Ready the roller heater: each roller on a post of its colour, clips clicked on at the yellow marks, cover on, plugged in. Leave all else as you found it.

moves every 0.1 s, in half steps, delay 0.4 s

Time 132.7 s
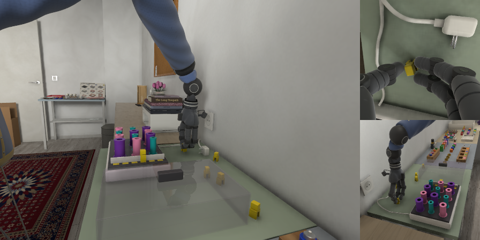C511 R508570452493599514536516408016t500461676i515500670m485500670e472441345

Rt500505499
Rt500506498i500497497
Rt500506498
Rt500506498i500495496
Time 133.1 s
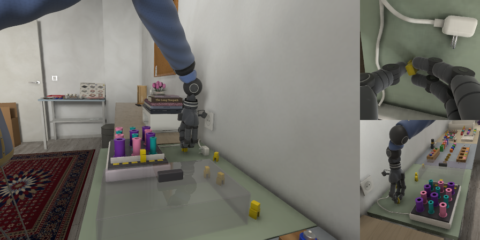C511 R508570452494599514536516408007t500467677i515497668m485496667e472441345

Ri500493496
hold
hold
R496480501
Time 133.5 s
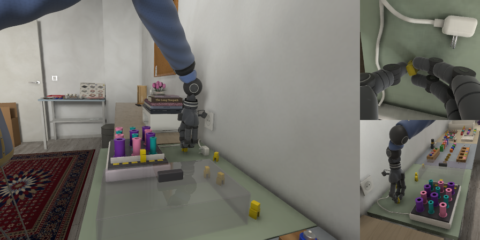C511 R508570452494599514536516408006t500469676i515498667m485496667e472441345

R494462498500502500500
R487446486500506500500
R477436471500510500500
R463432453500514500500
R452436438499516502500e480462427
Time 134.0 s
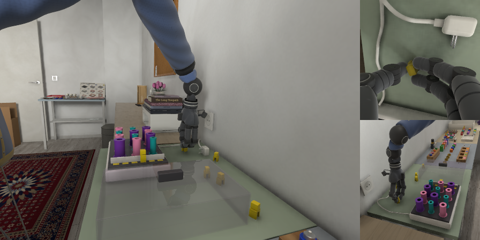C511 R508567452494599514536516408006t500469676i515498667m485496667e471439344

R446442430499514502500
R445448428498514501500
R443456425497516503500
R440462422499516504500
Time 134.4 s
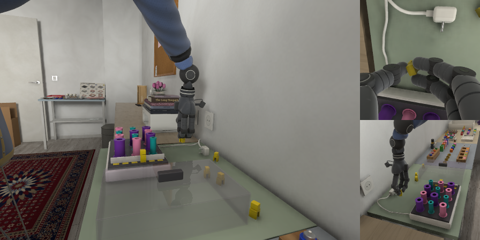C511 R502554444495599515528516405006t500469676i515498667m485496667e467431330

R438468420499514504500e476488409
R439472418499514504500e471488412
R437480417498516501500
R437488417498518501500
